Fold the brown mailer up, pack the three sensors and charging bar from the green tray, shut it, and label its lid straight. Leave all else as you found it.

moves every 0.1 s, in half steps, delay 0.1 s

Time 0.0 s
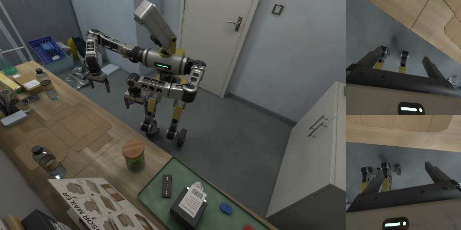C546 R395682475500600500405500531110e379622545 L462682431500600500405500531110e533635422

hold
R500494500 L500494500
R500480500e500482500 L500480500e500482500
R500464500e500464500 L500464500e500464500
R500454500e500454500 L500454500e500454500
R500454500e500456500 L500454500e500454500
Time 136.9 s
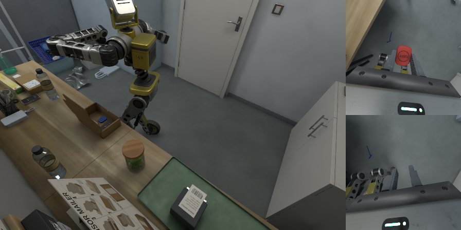C546 R413680633483598504520499598030e494647621 L378662537470595506520500598037e352611478

B500500581
B500500583
B500500584
B500500584
B500500583
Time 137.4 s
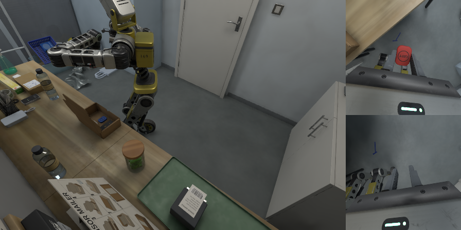C546 R378680616483599499489499599030e459647629 L374662514469595497489500599037e368611450

B500500582
B500500580
B500500577
B500500573
B500500569
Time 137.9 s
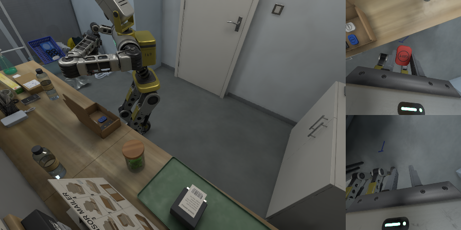C546 R351680590484599494460499592030e424647626 L378662491472595488460500592037e391611428

B500500564
B500500559
B500500553
B500500547
B500500540
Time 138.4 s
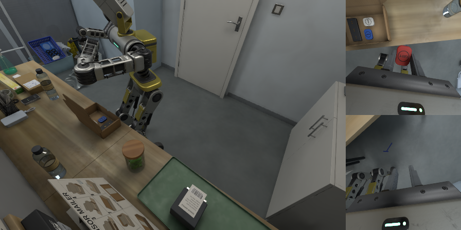C546 R336680565486599490441499581030e398647617 L384662476475595482441500580037e413611416

B500500533
B500500526
R500500502 B500500518
B500500510
R502500502 L498500502
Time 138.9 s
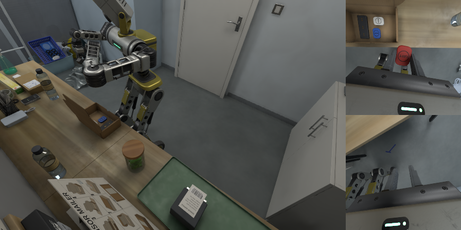C546 R332680554487598489433499574030e386647610 L389662469477595479433500574037e424611412

hold
hold
hold
L502528466500490500500
L505558434500482500500
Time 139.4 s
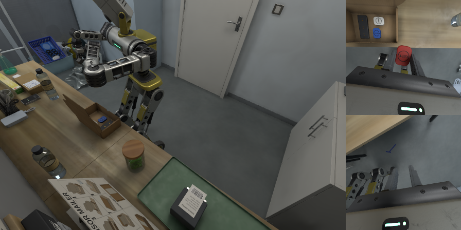C546 R332680554487598489433499574030e386647610 L388662469477595479432500573037e425611412

L506570420500478500500
L506570422500478500500
L505574426500482502500
L505580432500488502500
L504592450e533536486
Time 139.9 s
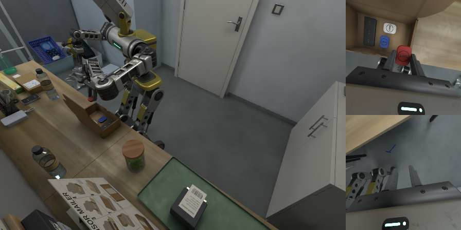C546 R332680554487598489433500574030e386647610 L390682448481595475420500560037e438621402

L501600472
L499596488
L500584498500500500500
L500562502
L500538502
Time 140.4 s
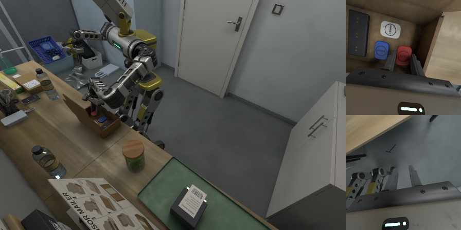C546 R332680554487598489433499574030e386648610 L390707442482595475419500559037e443633401

L500518500
hold
hold
hold
R516504461500498500500 L500500498500500500514
R530506421500496500500 L500494498500500500508
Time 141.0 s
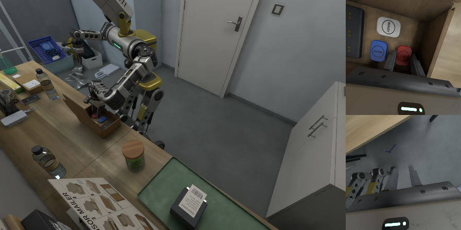C546 R332680554487598489433499574030e386648610 L390710443482595475419500559037e443636403

R537506402500496500500 L500468498e498478494
R538506404500496500500 L500438500e497460488
R534506414498496500500 L506422498
R529506425498496500500 L512418491
R527504431498496498500e408416466 L515428487500498500500
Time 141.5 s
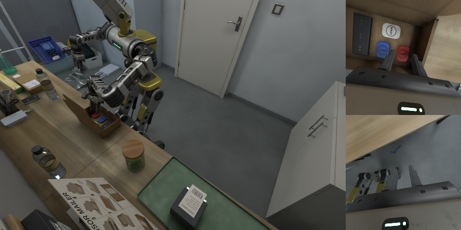C546 R341682531487598489430499571030e368640605 L391699442481595475419500559045e444629400

R522504449498496498500e422406468 L519456485504492502500
R513504469500500500500e457460474 L521482483508488502500
R511502473e487540477 L523492481510486502500
R511502469498500498500 L523494481510486504500
R511504471500498498500 L525494481510486504500
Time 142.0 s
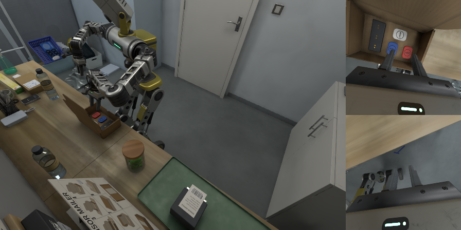C546 R346683518487598488429499570030e352630597 L396688438482596478415496552045e452624395

R511502471500498500500 L525494481510486504504
R518504453500498500500 L537492468518472505500
R529506427500496500500 L560492451533452510500e631492480
R536506406500494500500e475568387 L575492440543440514500e670486490
R539506402e463530386 L579490438545436516500
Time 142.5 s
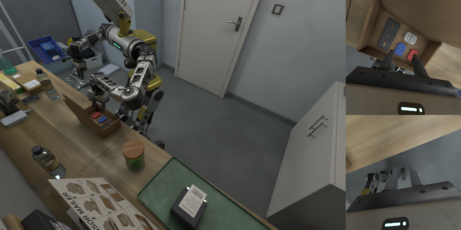C546 R350684506488599488427500569030e350650582 L406686430480598490405484528049e473623390

R538506404500496500500e463508390 L575488436545436516500
R538508406498494500500e469498393 L573488435545436514500
R538508406498494500500e475488395 L565484427545436514500
R538508406e479478395 L552478421545436516500
R538508406500496500500e491482396 L540474414545436516500
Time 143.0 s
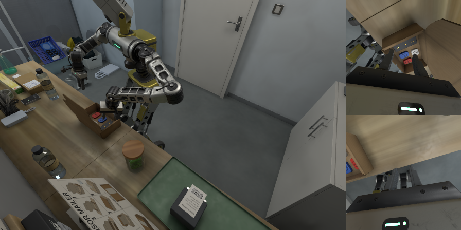C546 R361686480488598487424499565030e342653551 L426683412464592515412473460049e516617400

R538508406500494500500e509496399 L532474410545436514500
R538506404498494498500 L514476409545436514500
R538508404498496498500 L488480408545436516504
R538522416498496500500 L462488414541442514500
R539544432498494500500 L442494419535448512497
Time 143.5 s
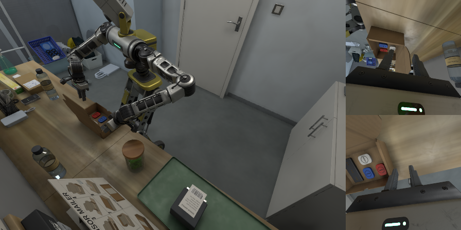C546 R371688454489599487422500562030e345652524 L431676388440577522456491411053e526613407

R530568457 L423502448524464509500
R515590483500496498470 L407508490
R504576500500496500500 L425508514
R498536504 L465502512498500500500
hold
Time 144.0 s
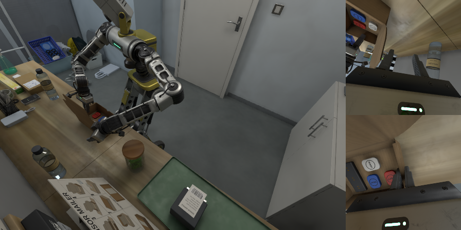C546 R377703444489598486419500559009e352657516 L412676378430569518481507402050e513618398

hold
L515500511494500502500
L539494528488500509500
L550494542483502515500
L540496550483504517504
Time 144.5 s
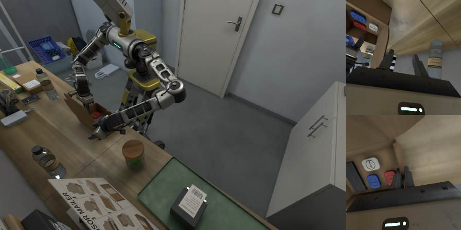C546 R377703444489598486419499559009e352657516 L415676381428567514482501402050e518617401

L522498551489510515500
L504498544497516514506
L486500535505522512500
L469504531515530511500
L455502528523534511500
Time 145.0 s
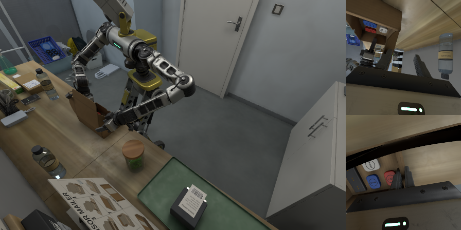C546 R377703444489598485418500558009e352657517 L420675393420558517472490404059e526614406

L447496520529534511479
L449488518529530513500e432526461
L457486518525524515472e445522473
L465486516517518515500e461522484
R500526504 L473492513511512512500e474522491
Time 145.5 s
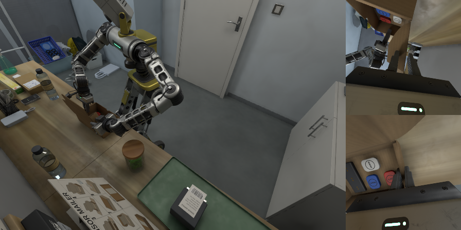C546 R377703444490598485419501558009e352657517 L410673398424541550447506415020e511621398

L478496507506506508500e482518495
R500526504502500500500 L480500501504502502481e486514497
L484502497
hold
hold
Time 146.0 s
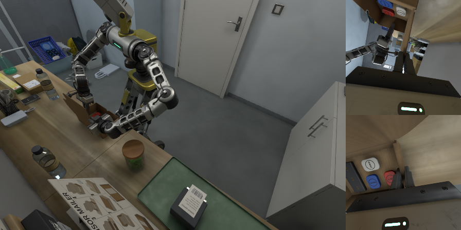C546 R377703444490598485419500558009e352657517 L406672400426534557441507420005e507625396

R500526504502500500521
hold
hold
hold
hold
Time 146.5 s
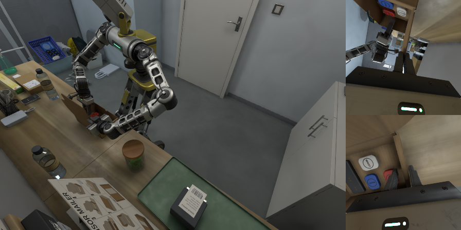C546 R377706444490598486419500559030e353658517 L404673400425533557441507419005e506625396

R498470502500502498500
R496426502500508494503e483474489
R490410502499526484500
R480424503501548470506
R468444505502562460500
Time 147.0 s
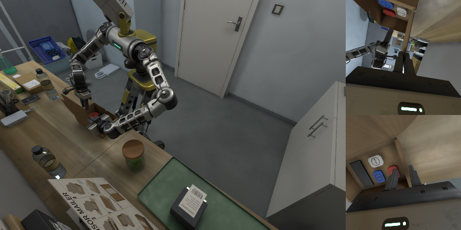C546 R376694445494599486425505565030e350654517 L405672400425534557442507419005e506625396

R456458508502566458509
R448464510500568458500
R446468511500568458500
R444470509500568458500
R442472503500566458505
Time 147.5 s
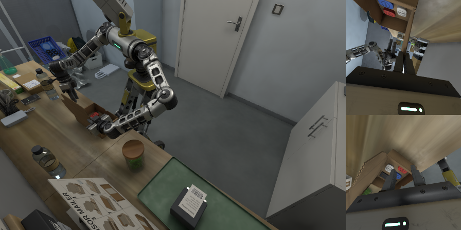C546 R364681447523595481482523596039e348656524 L405672400425534557442507419005e506625396

R443476489500566458500
R449482474500566460503e500504508
R456488460500566460500e504504500
R460494452500568458503
R465498446500568458500
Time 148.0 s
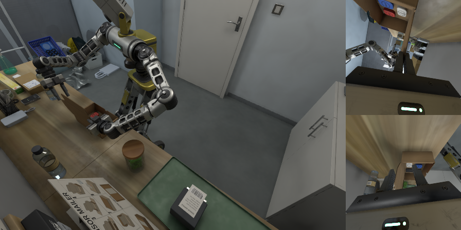C546 R350675442541582461549516585047e348658528 L405672400425534557442507419005e506625396

R469500443498566460500
R493504436499552468500
R529510429499530482500
R542508456500512494500
R529500513
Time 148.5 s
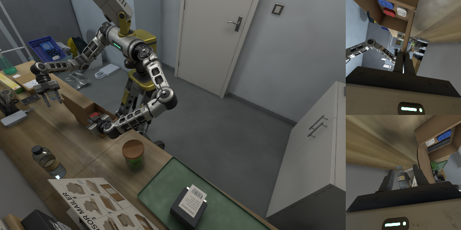C546 R347676426540569440586494550050e354661521 L405672400425534557442507419005e506625396

R522496543498500500500
R526496545496498498505
R535496528494492496500
R537494516492486494506
R540496500488478491500
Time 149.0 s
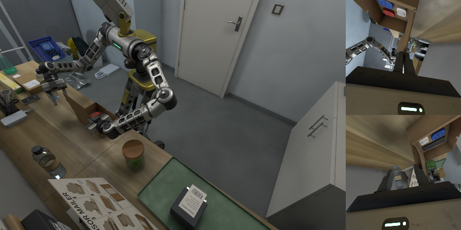C546 R355675432541567438586494550055e356667528 L405673401427534559440507421005e506626396

R545500488481470487500
R547498478479468483500
R545494472479468479479
R541488472481472479500
R537486476481478479476
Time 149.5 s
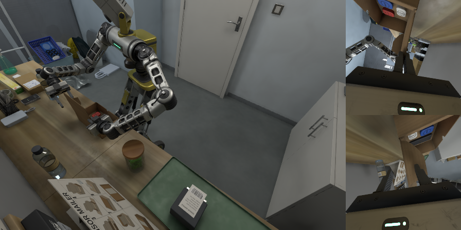C546 R366675429564550442570493571044e360668524 L405673400426534558440507420005e506625396

R531486483485482483500
R527490485489486486497
R517494485494492492500
R511498483498496498482 L496500502500498500500
R507500486 L496498502
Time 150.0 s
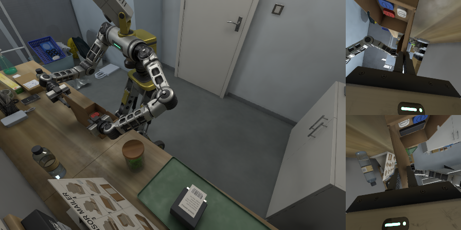C546 R372672425577534447559493581018e363667517 L405673400426534558441507420005e506625396

hold
R512500501488502507500 L499500514490496508500
R523502517471502519500 L509500528473496519500
R529502527461504528500 L518502539463498528500e553498526
R531506531457504528500 L520504541461498530500
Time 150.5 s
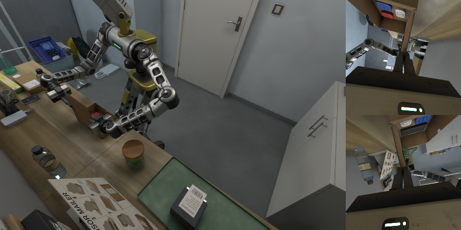C546 R373673426576535445557504582005e364669519 L407673402423535554441495420005e510624397

R529510525463502526500 L516508535465498526500
R523510517471502519500 L509508528473498521500
R519510511475502515500 L507508524477498519500
R519510511475502515500 L507508524479498517500
R519510511475502515500 L505508524479498519500
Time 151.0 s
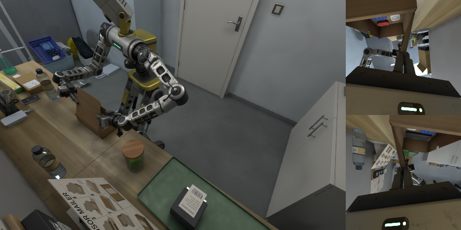C546 R379675433569532435553540575005e370677532 L412675409416532544446460426005e520624403

R519512511475502515500 L505512522479498519500
R519514511475502515500 L505512522477498519500
R519516511471502519500 L505516524473498521500
R521524515463502524500 L507522528467498528500e528556545
R521522511467502522500 L507522524471498525500e528562551
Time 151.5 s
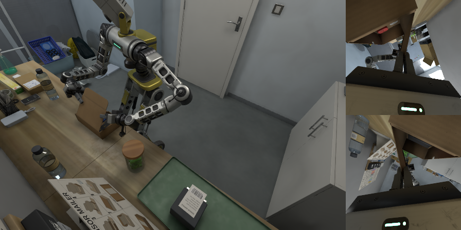C546 R382678438564528428544564564005e376681541 L415678413412527538454436439005e526629409

R516512503480502511500 L503510516485498515500e516540533
hold
hold
L494498506
R504500496498502498523
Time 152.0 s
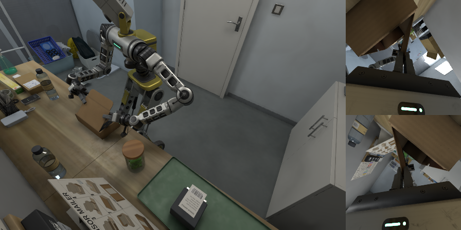C546 R384681440561524424537576553005e381683545 L417681416409523534461423449005e529636415

R500504502
R489506513498502498520
R473502521
R463498528498500500507
R455488532
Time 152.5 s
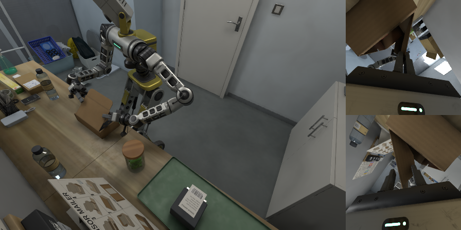C546 R381682443561522424538576552043e381683548 L416681416409523533462424448005e529637415

R457470528508506504500
R465442514523516513500
R490428498537526522500
R527432485545532526500e448476464
R555446473547534528505e462480422
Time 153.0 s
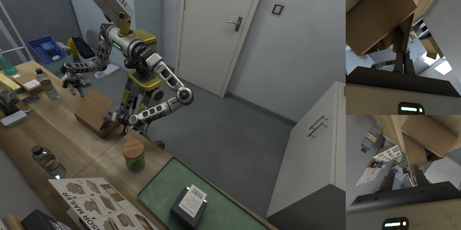C546 R373671448550539423537571560050e371679551 L416681416409523534462424448005e529637415

R569462467547536528500
R572476465547538528500
R576486464547540528500
R578492464545536528500
R582494462537528522500e538434364
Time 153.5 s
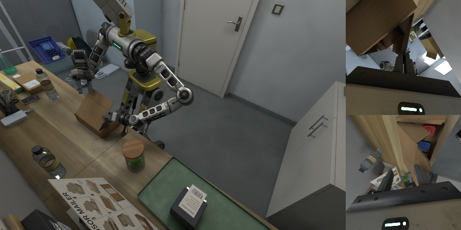C546 R391662439510579439543552574055e366671519 L416681416409523534462424448005e529637415

R575506476525520515503e514436409
R550526508512510507500e501474472
R527546525e499516518
R515560521500498498496
R506566508
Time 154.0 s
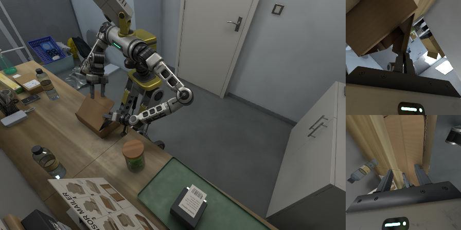C546 R407666437490589456549543576058e371661501 L417682417409523535461423449005e529637415

R494564494
R485556483502500498509
R479544473
R477532469500500498494
R479522471e490496502
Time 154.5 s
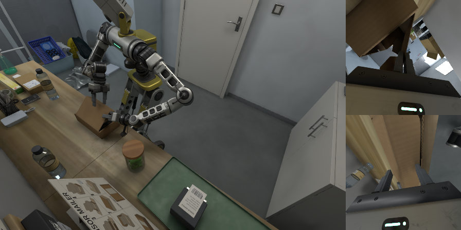C546 R405679434491589456549542576062e370666507 L416682416409524533462423449005e529637415

R485518481498500500500 L502502508498502506500
R494524492494500504500 L507512514487502513500e510540534
R500530502492500504506 L511520518479504519500e513560553
R500530504490502504500 L511522518475504521500e509564562
R498528502492502504504 L509524514475504519500e503564564
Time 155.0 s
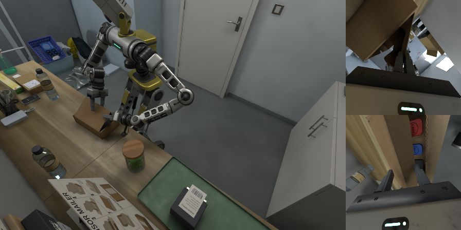C546 R403685431489588454548545575062e369667509 L417683417407519530468416456005e531643421

R498528498494500504500 L509524514477504519500e499562562
R498522498494500502500 L506522510483502515500e496548550
R496510498 L504514508490502508500e495524526
Le496508508
hold
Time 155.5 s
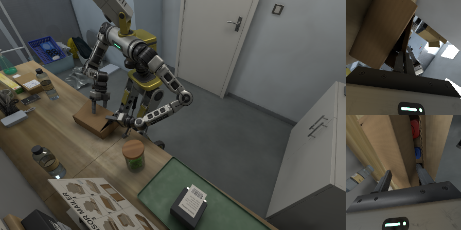C546 R403691431487586450548550573066e369669512 L419688419405512527480406472005e531656434

hold
R494498504508488496495 L502508506496504502500
R495498514518476489500 L504512508490504504515
R503492528525478483500 L506516508492504504514
R514484539531486481500 L512514503
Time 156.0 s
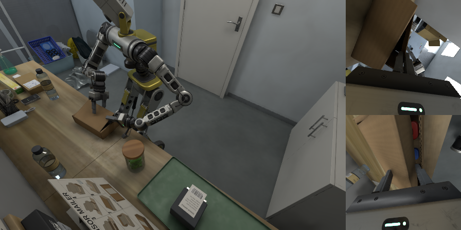C546 R403691433494589455543543579061e367668513 L419688419404510527482405475007e531657436

R515490529521492485500 L530504493e509502522
R507496512510496494500 L549500486e519494529
R502502506506498498500 L561498483
R504504508506498496500 L565490475498498498500e527476521
R504512508510498494500 L550458454487494489500e530460507
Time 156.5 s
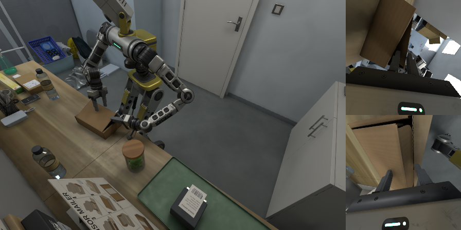C546 R405689439506595470540525588061e368667511 L428689418405510528483404476019e534656442

R504518508512498493500 L531426434475492481505e532450497
R504522506512498493500 L541430428463488472500e530454509
R504522504512498493500 L567452429458482466500e530470539
R502524502510498494500 L587470430470466467500e523492573
R502528502506498496500 L595484434487450473500e514508591
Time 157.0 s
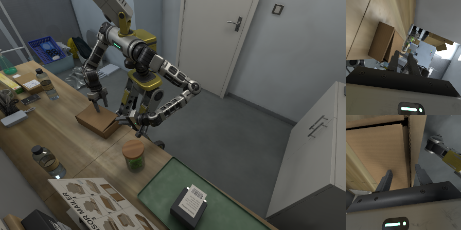C546 R406693440512597479540515591061e369667511 L442675401407535513465406498024e543646446

R500524502 L599494435497440476500e502520594
R500518500502500500500 L599496435501434480500e488530585
R500510500 L599500435503434486500e475542571
L599502433506434492504e462556554
L597506429504432496500e452562534
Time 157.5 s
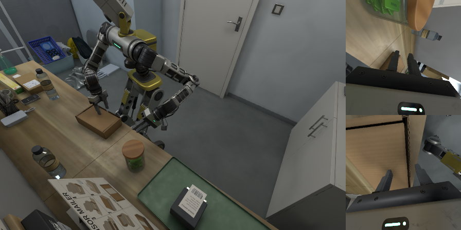C546 R406697440513597482539512591061e369668511 L469672384423554465451416478024e542651468

L593508428502432498500e461548518
L591508424500434500500e470536503
L588510422496434504500
L586512420490434504500
L586512420484434505500
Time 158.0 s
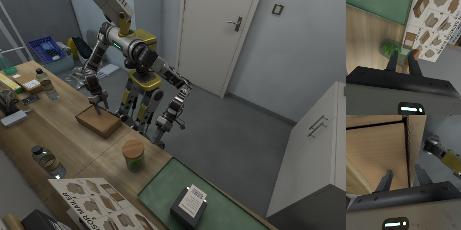C546 R406697440513597481539512591061e369668511 L494674364458555428472416453028e532663472

L588514420480434505500
L589518424478434503504
L589522428478434501500
L591526432476434497500
L593530436476434495500e362538418
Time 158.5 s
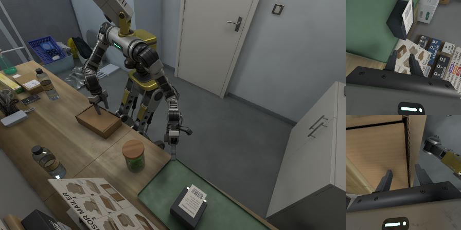C546 R406697440513597481539512591061e369668511 L519677344508539408502408461032e510680462

L585530444478440495500
L546520466486464495500
L509510486496486498503
hold
L496502498500500500496
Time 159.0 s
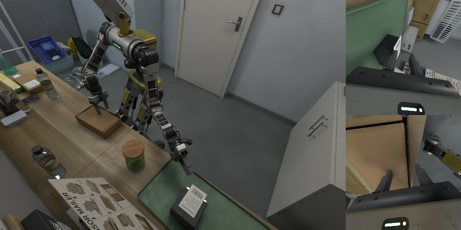C546 R406697440513597481539512591061e369668511 L537682333546524414512403479034e485684445

hold
hold
hold
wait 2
L498500498
hold
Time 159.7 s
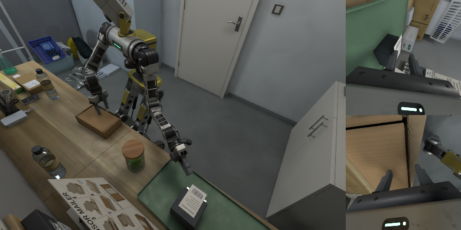C546 R406697440513597481539512591061e369668511 L536683333546524414512403479030e485684445

L498500498
hold
hold
L515530479500520500503
L528554461500536500496
L532546460500528500500
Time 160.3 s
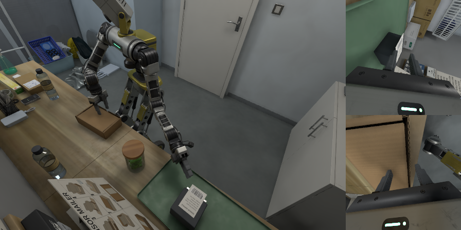C546 R406697440513597481539512591061e369668511 L538687330538524410509403478032e490684446

L520520463
L512508463
L510506465
L507506480
L502502494502500500474
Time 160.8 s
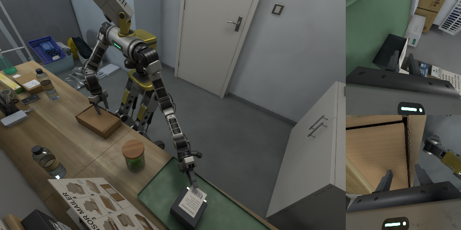C546 R406697440513597481539512591061e369668511 L543691320530523407508403478026e506678441

L500498500
L500494498
L500496500
L500494500
L500486502
